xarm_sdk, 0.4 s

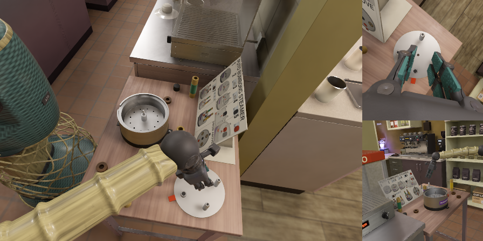R 833 -340 155, 39 10 -91, 24 -97 0, 35. Camera 710 -580 756, 7 61 -79, 100 1 10
arm.set_servo_cartesian([833.0, -340.0, 155.0, -179.8, -23.9, 13.7])
arm.set_gripper_position(262)

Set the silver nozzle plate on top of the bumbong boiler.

arm.set_servo_cartesian([869.7, -390.8, 111.2, -180.2, -24.4, 13.1])
